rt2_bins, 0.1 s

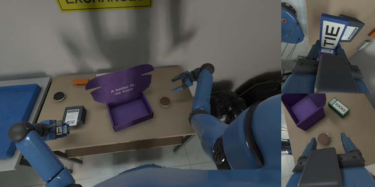R 571 -388 168, 25 65 -72, 93 -36 0, 83. L 457 326 150, 30 -24 -92, 94 -8 33, 54. Base. Camera 99 -20 848, 56 -16 -81, -27 -96 0

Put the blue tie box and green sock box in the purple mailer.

0 128 128 128 128 128 128 30 128 128 128 128 128 128 119 131 110 141
